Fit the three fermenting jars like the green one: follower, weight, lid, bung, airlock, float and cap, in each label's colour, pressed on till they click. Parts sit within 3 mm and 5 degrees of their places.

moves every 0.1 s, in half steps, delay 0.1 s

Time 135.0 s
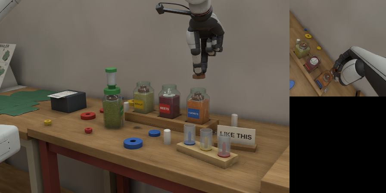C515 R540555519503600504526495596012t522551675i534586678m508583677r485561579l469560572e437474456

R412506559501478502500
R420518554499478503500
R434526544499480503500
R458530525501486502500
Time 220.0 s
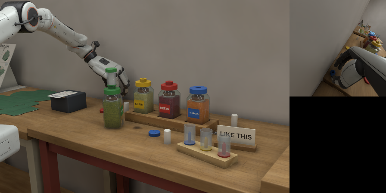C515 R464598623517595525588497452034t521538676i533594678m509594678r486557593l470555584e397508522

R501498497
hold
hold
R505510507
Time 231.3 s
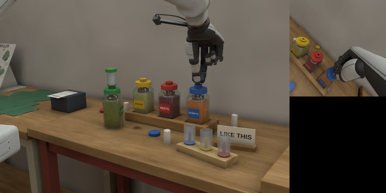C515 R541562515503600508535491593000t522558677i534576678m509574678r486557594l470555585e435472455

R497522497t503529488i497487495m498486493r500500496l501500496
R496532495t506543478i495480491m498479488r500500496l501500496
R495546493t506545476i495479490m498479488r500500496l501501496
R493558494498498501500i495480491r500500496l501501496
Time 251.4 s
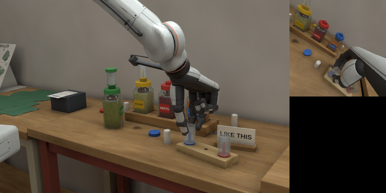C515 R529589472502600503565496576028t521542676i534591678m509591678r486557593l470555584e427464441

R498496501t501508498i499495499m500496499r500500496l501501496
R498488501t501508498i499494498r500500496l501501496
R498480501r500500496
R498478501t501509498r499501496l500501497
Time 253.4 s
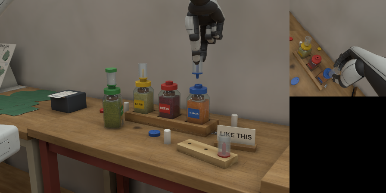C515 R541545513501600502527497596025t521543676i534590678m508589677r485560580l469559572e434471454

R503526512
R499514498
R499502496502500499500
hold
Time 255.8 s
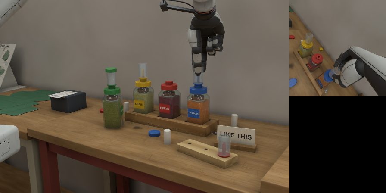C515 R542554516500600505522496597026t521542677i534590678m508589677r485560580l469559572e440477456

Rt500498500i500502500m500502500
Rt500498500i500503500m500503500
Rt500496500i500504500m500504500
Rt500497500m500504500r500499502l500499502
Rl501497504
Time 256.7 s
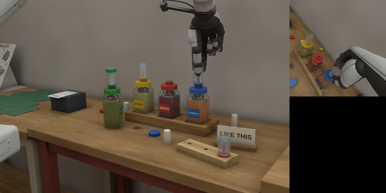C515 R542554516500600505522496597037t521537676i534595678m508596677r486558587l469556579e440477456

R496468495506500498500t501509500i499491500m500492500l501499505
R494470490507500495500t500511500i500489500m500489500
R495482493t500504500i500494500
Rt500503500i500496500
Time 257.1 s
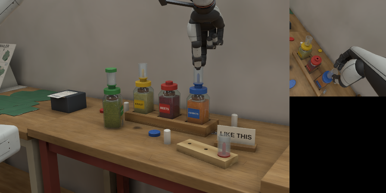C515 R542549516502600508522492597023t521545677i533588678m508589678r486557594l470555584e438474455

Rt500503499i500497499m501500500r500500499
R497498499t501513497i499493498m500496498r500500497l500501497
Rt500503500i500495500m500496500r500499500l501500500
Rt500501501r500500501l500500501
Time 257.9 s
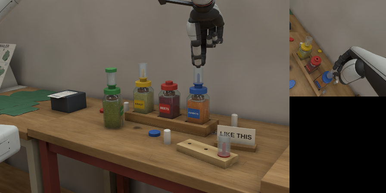C515 R542548515502600508522491597006t521552677i534578678m509580678r486557594l469555585e437474455

Rt500505500m500495500l501500500
R497500499t500505500
R497506499t502516494i498492497m500492496r500500498l501500498
R497514499t503529488i496486494m499487493r500500496l501500496
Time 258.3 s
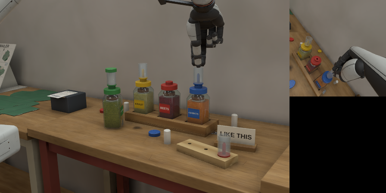C515 R542548515502600508522491597000t521558677i534574678m509574678r486557594l470556585e437474455

R497522497t504536483i495482492m498483490r500500496
R495536498t506544476i494478489m498479487r500500496l501501496
R496550500t506542477m499480488r500500496l501501496
R498560501m502485490r500500496
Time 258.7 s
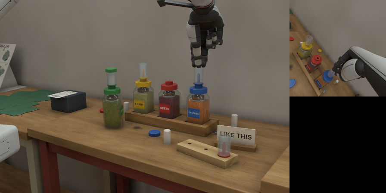C515 R541549515503600509522491597000t520564674i533572678m505568675r486557590l470556581e437473454

R500562500i497476489m500483490r500501496l500501497
R501558502r500501496l500501497
R503544503i497475488r500501496l500501497
R504528505r500501496l500501497
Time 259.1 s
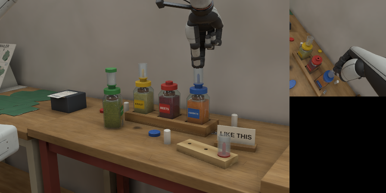C515 R541550514503599510522489597000t522565674i531574678m508569676r486558585l470557576e437473454

R503514507496500501500t505538480i496476489m498484490
R500500506t504536481i495478490m498485491r499502498l500501498
R497490503t503533483i494480491m498486492
R496480501t502529486i492484493m498488493l500501500
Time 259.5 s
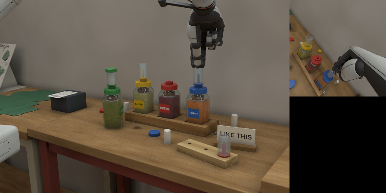C515 R542550515501600509522491597000t524565674i537572678m510569676r486559581l469559573e438475454

R496478500t499517492i492491496m497495496r500500502l501499502
R497486499t497495499i498505499m498509500r500499505l501497508
R497494499t497479502i499515500m499518501r500498512l501498506
Rt498477503i500517501m501519502r500498510l501498509
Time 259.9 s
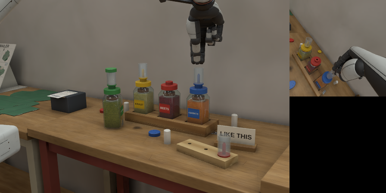C515 R541546515502600509522491597000t524565674i535576678m509570675r486559583l470558575e437474454

Rt498480503i499512500m500516503
Rr500500503l501499504
Rl500500502
R499496496t500499500l500500501
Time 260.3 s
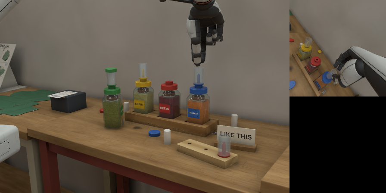C515 R541546515502600509522491597027t521542676i533591678m509591678r486557593l470556584e437474454

R500484478500502500500t500494500i500506500m500506500
R504476455498504501500t500493500m500507500
R506492429498504501500
R509520410498504501500m500502500
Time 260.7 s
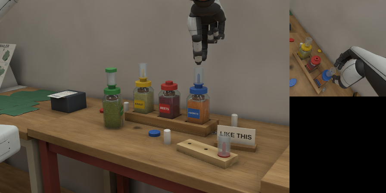C515 R542544511502600508524492597037t522538676i533596678m509596678r486557594l470556585e437473453

R510538401498506501500
R509542406498506501500
R509546410498504501500
R509552410496504501500
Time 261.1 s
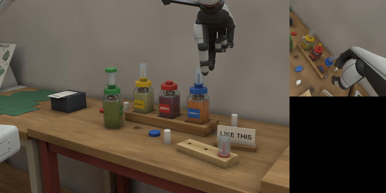C515 R544550491502600507527493596041t521535676i533597678m509598678r486557594l470556585e437472445

R509554410496504501500
R508556413496504500500
R508558413497504499500
R508558419498504501500
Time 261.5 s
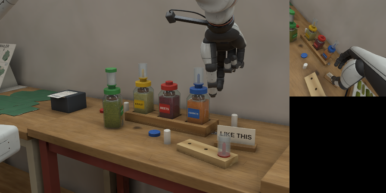C515 R547563470501600505530494595041t521535676i533597678m509598678r486557594l470556585e440475438

R508562423496504501500
R507562432496504500500
R504552455497504499500
R501540476
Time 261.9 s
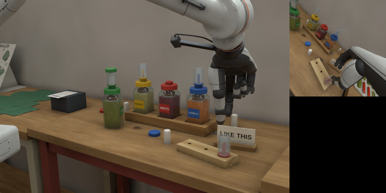C515 R549576453501600504533496594041t521535676i533597678m509598678r486557594l470556585e444481431

R499520492497502499500
hold
R499496503
hold
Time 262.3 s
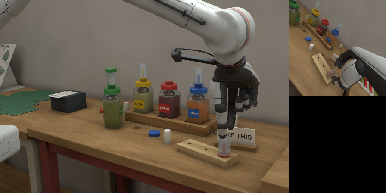C515 R549582450501600504535496594041t521535676i533597678m509598678r486557594l470556585e445482430

hold
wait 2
R499498503
hold
hold
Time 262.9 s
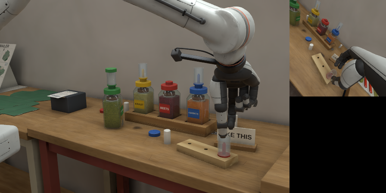C515 R549582450501600503535496594041t521535676i533597678m509598678r486557594l470556585e445482430

hold
R498516501
R498530501
R496532501
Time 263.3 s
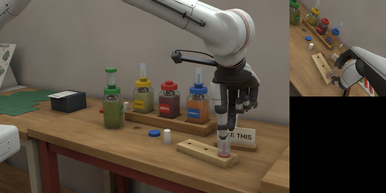C515 R549585450501600503535497594041t521535676i533597678m509598678r486557594l470556585e446483430

R498522501
hold
R498502501
hold
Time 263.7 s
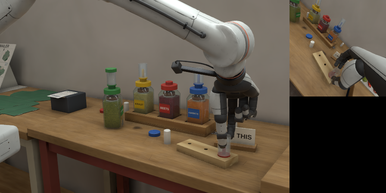C515 R549589451501600503535496594041t521535676i533597678m509598678r486557594l470556585e447485430

Rt500505500i500495500m500495500
Rt500510500i500490500
Ri500496500m500495500
Rt500503500i500495500m500495500
Rt500497500i500500499m500495500
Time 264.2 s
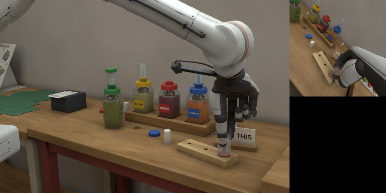C515 R549589451501600503535496594029t521542677i533591678m509593678r486557594l470556585e447485430

Rt500503499i500496499m500498499r500500499l500500499
Rt501510498i500496499m500499499r500500496l501500496
Rt501509498
R498494501t501506499i499498500r500500496l501501496
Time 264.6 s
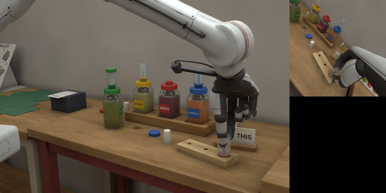C515 R549589451501600503535496594028t521541676i534590678m509591678r486557593l470556584e447485430

R498486501t501506499i499496499m500498499r500500496l501501496
R498478501t501507499i499495499m500497499r500500496
R497476499t501507498r500501496l500501497
R497478499t501509498i499494499m500496499r500501496l500501497
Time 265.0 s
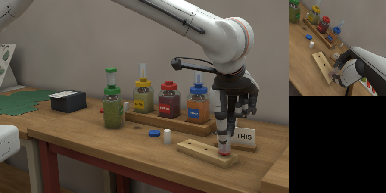C515 R549586451501600503535496594027t521542677i534590678m509592678r486557587l470557578e446484430

R498478501r500501496l500501497
R497468508500498500500
R492456518501496502500r499501497l500501497
R484444536500494500500
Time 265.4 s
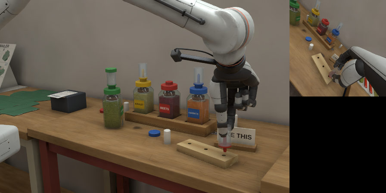C515 R549581451502600503534496594026t521542676i534589678m509591678r486558583l470558575e445482430

R474440560500492500500
R469438577500490500500r500502498l500501499
R466442587500490500500t501510497i499494498m499496498
R465446590501492502500t501511497r500502499
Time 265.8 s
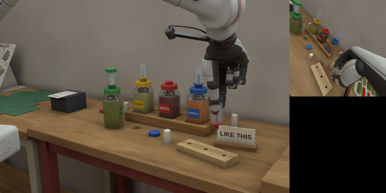C515 R545569463502600503529496596026t521542676i534589678m509591678r486559581l469559573e440475436

R465450590501492502500t502512497i499493498m500495498
R466452591501492502500t502513497
R463454595501492502500i499493498
R461458596500492500500
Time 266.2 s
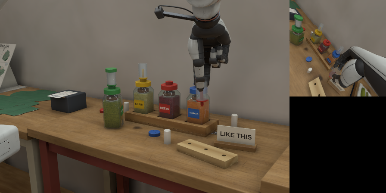C515 R537558483501600503523497597026t521543676i534589678m509591677r486560580l469560572e434469443

R463460595502492499500t502510498m499496499
R463462595502490499500t502508498i499494498m499497499r499501499
R462466593500490500500t502510498
R461468596503492501500
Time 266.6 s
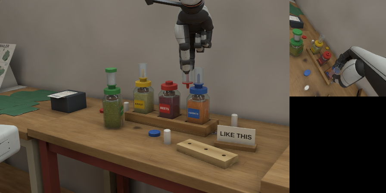C515 R530549504501600503516497599026t521542676i534589678m509591678r486561580l469560572e428465450

R462472597503492501500
R463484595502490499500t502511497i499493498m500496499
R467502584502490499500
R476516559502492499500t502513497
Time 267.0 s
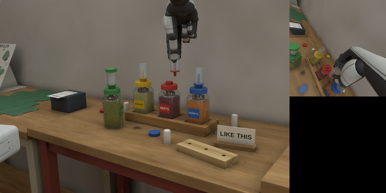C515 R522544525500600503509497600026t521543677i534589678m508591678r485561579l469560572e426465458

R488526529503494501500
R494524507t502512497
R499510496502500499500i499492498m500495498
hold
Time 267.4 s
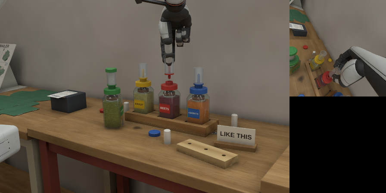C515 R519549534500600503505497600026t521543676i534589678m509591678r485561579l469560572e427467461

hold
hold
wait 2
R497496497
hold
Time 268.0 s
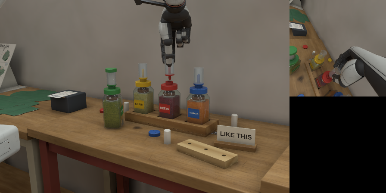C515 R519549534500600503505497600026t521543676i534589678m509590678r485561579l469560572e427467461

R497498497
hold
hold
R499500496503500503500
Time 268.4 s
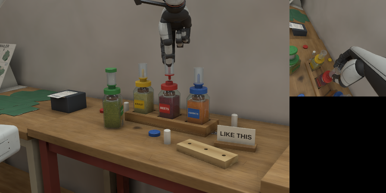C515 R519549533500600504505496600026t521543676i534589678m509590678r485561579l469560572e427466461

R499504496504500505500
R499504496503500503500
R497504499501500502500
R496508500
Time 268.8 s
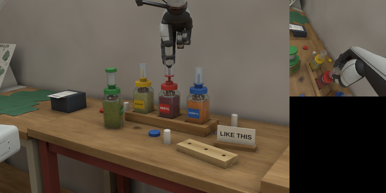C515 R519550533498600506505494600026t521543676i534589678m509590678r485561579l469560572e428467460

R496514500
R497518499
R497516499
R497508499
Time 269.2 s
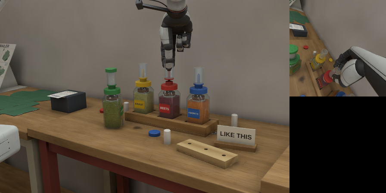C515 R518553533497600506505495600025t521543676i534589678m509590678r485561579l469560572e429468461

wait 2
Rt502509498i498494498m500497499
Rt501503500i499498500m500499500
Rt500499500i500501500m500501500
Rt500499500i501501500m500501500
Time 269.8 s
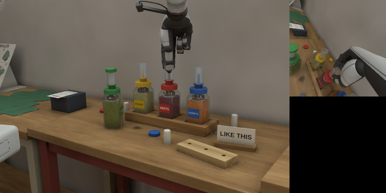C515 R518554533497600506505495600027t521542677i534590678m509591678r485561579l469560572e429468461

Rt500498500i501502500m500502500
Rt500498500i500502500m500503500
Rt500496500i500506500m500505500r500499502l500499502
Ri499505500l500500504
Rm500502500r500497508l500498505
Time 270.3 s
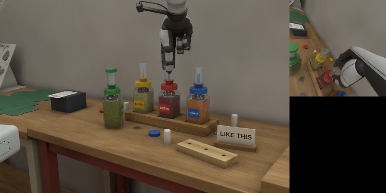C515 R518554533497600505505495600033t521539677i534593678m509595678r485561580l468560572e429468461

Rr500498505l502497508
R497496499r501496506l501498505
R497484499502500499500r501497505l501500504
R497472497503500497500t500504500i500497500m500497500r500500507l501499504
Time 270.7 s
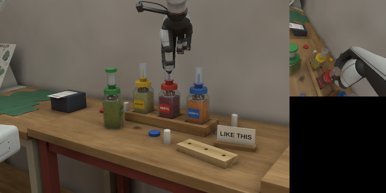C515 R518554533497600506505495600038t521537677i534596678m509597678r486557587l469556580e429468461

R496468495505500496500t500509500i500491500m500492500
R495474493505500496500t500511500i500488500m500488500
R498482494t501511497i499494498m500495498r500501499l500500499
Rt500501500i500498500m500499500r500500501l500500501
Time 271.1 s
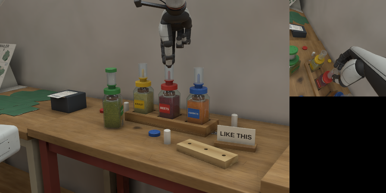C515 R518549533500600508505492600023t521544677i534589678m509589678r486557594l470556584e426466459

Rt500499500i500499500m501500500
Rt501511497i499492498m500492498r500500498l501500498
Rt500499500i500498500m500499500r500500499l501500500
Rt500502501i501497501m500496501r500500501
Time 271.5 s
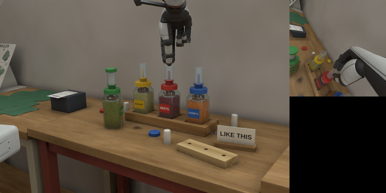C515 R519548532500600509505491599015t521549676i533584678m509586677r486557594l470556584e426466459

Rr500500502
Rt500501501i500496500m500496500
Rt500504500i500493500m500494500
Rt500505500
